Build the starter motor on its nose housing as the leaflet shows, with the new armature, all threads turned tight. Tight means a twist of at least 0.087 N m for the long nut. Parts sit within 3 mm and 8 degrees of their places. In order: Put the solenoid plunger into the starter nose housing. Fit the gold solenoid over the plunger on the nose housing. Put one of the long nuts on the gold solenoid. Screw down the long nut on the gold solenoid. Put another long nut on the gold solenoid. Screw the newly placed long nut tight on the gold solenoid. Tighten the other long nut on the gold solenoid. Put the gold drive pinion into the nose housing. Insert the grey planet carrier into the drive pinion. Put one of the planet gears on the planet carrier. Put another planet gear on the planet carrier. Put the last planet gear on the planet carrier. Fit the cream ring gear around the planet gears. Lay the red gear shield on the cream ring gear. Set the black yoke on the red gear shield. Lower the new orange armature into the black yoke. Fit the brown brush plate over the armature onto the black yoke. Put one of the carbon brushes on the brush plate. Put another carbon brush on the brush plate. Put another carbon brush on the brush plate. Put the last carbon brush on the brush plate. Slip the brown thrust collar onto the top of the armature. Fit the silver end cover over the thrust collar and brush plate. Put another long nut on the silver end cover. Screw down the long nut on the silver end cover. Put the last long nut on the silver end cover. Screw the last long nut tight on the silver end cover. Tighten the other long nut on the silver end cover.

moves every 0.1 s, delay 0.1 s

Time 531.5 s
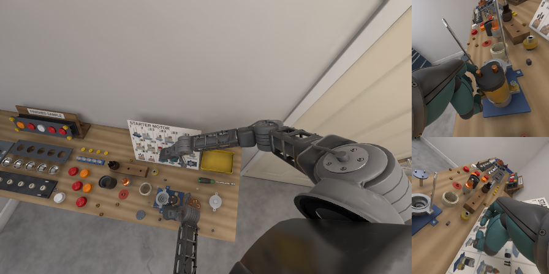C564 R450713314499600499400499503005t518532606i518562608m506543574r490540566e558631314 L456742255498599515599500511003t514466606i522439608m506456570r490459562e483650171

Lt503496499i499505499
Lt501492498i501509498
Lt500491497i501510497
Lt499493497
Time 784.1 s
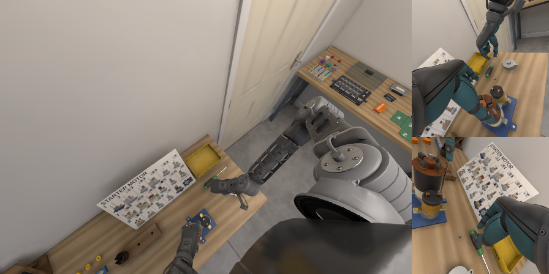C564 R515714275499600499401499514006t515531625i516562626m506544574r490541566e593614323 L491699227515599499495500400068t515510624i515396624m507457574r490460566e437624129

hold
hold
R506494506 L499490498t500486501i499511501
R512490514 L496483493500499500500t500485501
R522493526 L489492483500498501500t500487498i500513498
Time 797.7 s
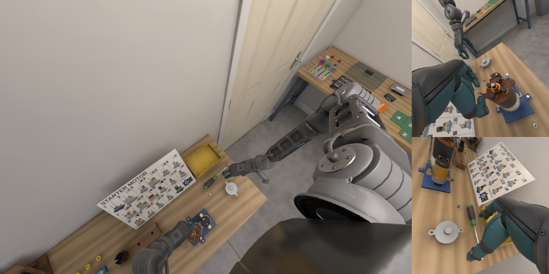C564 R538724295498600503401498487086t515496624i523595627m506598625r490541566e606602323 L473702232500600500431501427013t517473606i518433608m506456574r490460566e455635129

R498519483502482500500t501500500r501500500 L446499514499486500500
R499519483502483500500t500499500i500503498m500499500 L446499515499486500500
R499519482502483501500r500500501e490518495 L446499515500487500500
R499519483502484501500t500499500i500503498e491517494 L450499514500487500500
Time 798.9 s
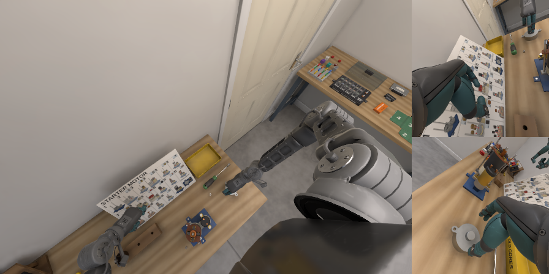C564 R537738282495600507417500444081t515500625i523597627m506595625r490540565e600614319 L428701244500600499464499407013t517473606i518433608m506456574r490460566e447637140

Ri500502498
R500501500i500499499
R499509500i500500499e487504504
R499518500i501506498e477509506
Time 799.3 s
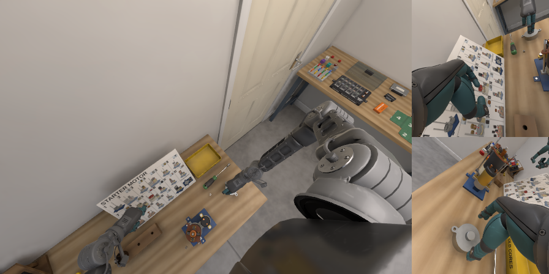C564 R537738282495600507417500445083t515496624i523591628m507597625r490540566e598615319 L428701244500600499464499407013t517473606i518433608m506456574r490460566e447637140

R498522501i501508497e474512504
R500523500499500500500i501508497e477513501
R501521500i500505498
R500517500i500500499
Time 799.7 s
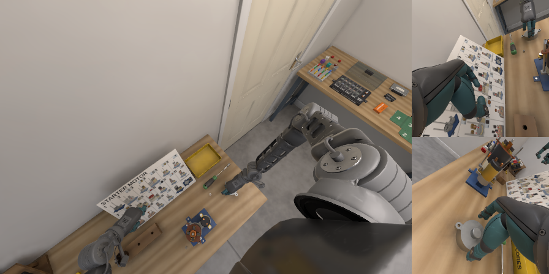C564 R537748282495600507417499445085t515496624i524594628m507598625r490540566e588620320 L428701244500600499464499407013t517473606i518433608m506456574r490460566e447637140

R501511500i500504498
R500505500i500505498
Ri501507497
Ri501506498
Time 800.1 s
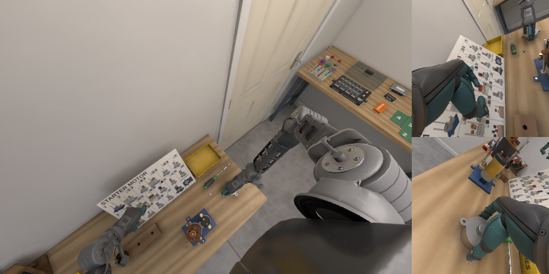C564 R537751282495600506417499445084t515496624i523593628m507598625r490540566e586622320 L428701244500600499464499407013t517473606i518433608m506456574r490460566e447637140

Rt500505500i501506498m500495500
Ri500506498
Rt500504500i500505498m500495500
Rt500504500i500505498m500495500
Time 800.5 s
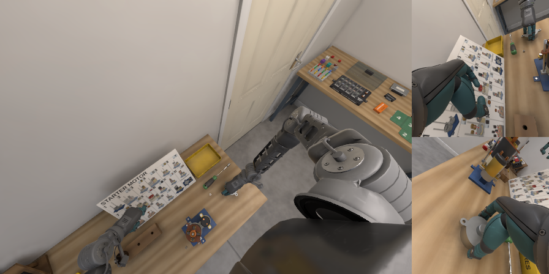C564 R537751282495600506417499445078t515501625i523595627m506593625r490540566e586622319 L428701244500600499464499407013t517473606i518433608m506456574r490460566e447637140

Rt500504500i500505498m500495500
Rt500504500i500509498m500495500
Rt500499500m500495500
Rt500499500m500499500
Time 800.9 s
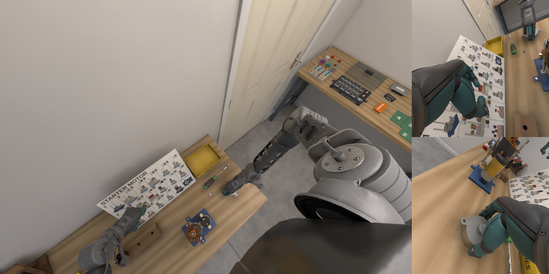C564 R537751282495600506417499445075t515503624i523600626m506587625r490540566e586622319 L428701244500600499464499407013t517473606i518433608m506456574r490460566e447637140

Rt500510500i500499500m500496499r500500499
Rt501521499i500493502m500491499r500500497
Rt501528498i500490502m500487498
Rt501523498m500485498r500500497
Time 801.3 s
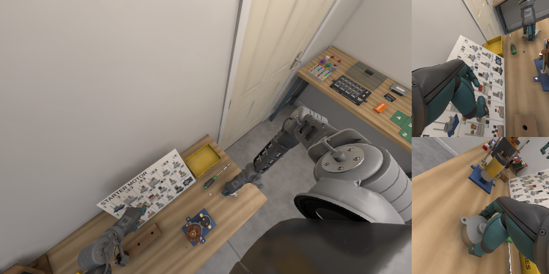C564 R537751282495600506417499445068t516508625i523594628m506589625r490540564e586622319 L428701244500600499464499407013t517473606i518433608m506456574r490460566e447637140

Rt500524498i500494501m500481497r500500497
Rt500524497r500500497
Ri500496500r500500497
Rr500501497
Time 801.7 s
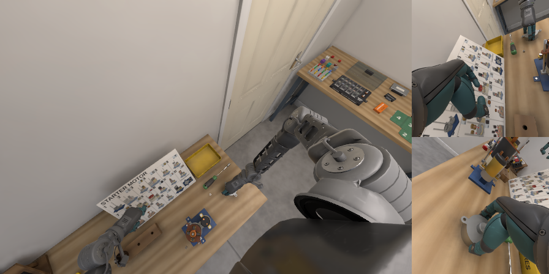C564 R537751282495600506417499445066t516509625i523592628m507588625r490540560e586622319 L428701244500600499464499407013t517473606i518433608m506456574r490460566e447637140

hold
R500493500m499480497r500501498
R500481500
R501474500
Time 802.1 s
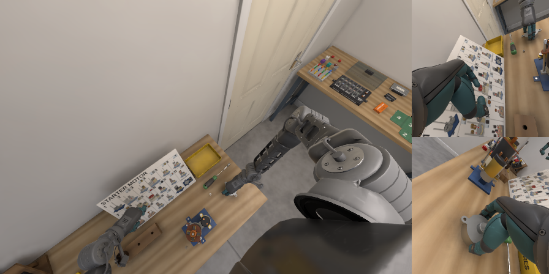C564 R537748282495600507417499445066t516509625i523591628m506589625r490542557e589620320 L428701244500600499464499407013t517473606i518433608m506456574r490460566e447637140

R501474500t499523497r500501499
R500477500 L500500500
R499478500
R499477500e513486503
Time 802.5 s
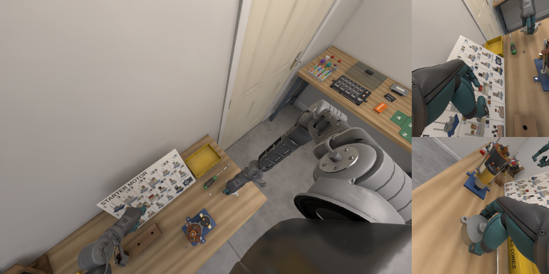C564 R537738283495600506417499445066t516509625i523591628m506589625r490543556e598614320 L428701244500600499464499407013t517473606i518433608m506456574r490460566e447637140

R498469499e501477515
R497459499
R492456494
R485459484e486477519
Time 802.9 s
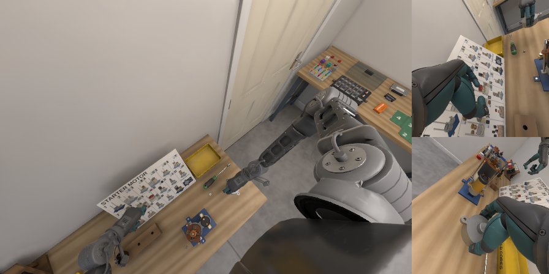C564 R536723281495600507417499445066t516509625i523591628m506589625r490543556e597602328 L428701244500600499464499407013t517473606i518433608m506456574r490460566e447637140

R475466475e479489515
R470475469e470501512
R466480466e467510507
R466482464e467515503
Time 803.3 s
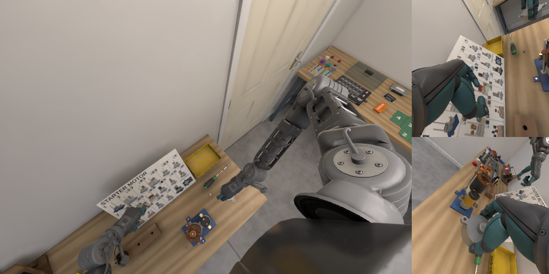C564 R524711269495600507417499445066t516509625i523591628m506589625r490543556e586601333 L428701244500600499464499407013t517473606i518433608m506456574r490460566e447637140

R466482465
R465482465
R464482465t498523497m501480497r500501499
R465483464e456516495
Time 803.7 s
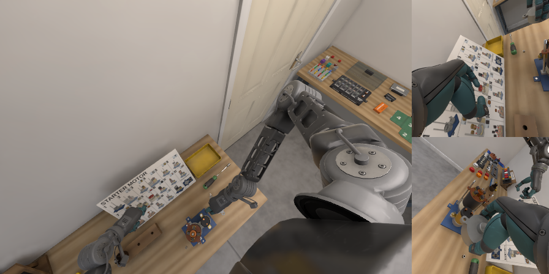C564 R510704255495600506417500445066t515509625i523591628m506589625r490543556e570608333 L428701244500600499464499407013t517473606i518433608m506456574r490460566e447637140

R465482465499499501500e454514492
R465482465
R465483465
R466484464
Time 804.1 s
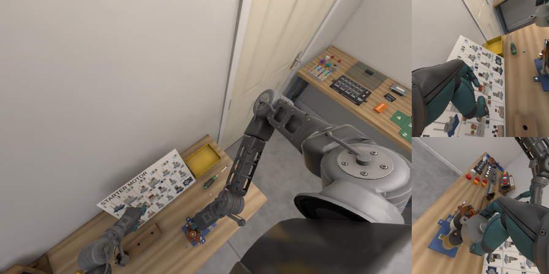C564 R495696240495600506417499444066t514509625i524591628m507589626r490544555e552614328 L428701244500600499464499407013t517473606i518433608m506456574r490460566e447637140

R470494469e461512481
R478508477
R487518488
R496521495t501523497i499497500m500480496
